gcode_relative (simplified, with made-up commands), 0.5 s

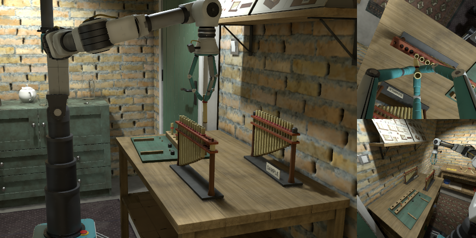R 509 -592 1134, 0 1 -100, -6 100 1, 9, tips 0 -9 199, 10 6 199, -10 7 199. Base. Camera 65 -1854 1333, 26 94 -20, 96 -26 1

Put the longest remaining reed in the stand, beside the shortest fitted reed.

G91 G1 X-2.3 Y-13.4 Z-25.5 A0.0 B0.0 C0.0 S0.0
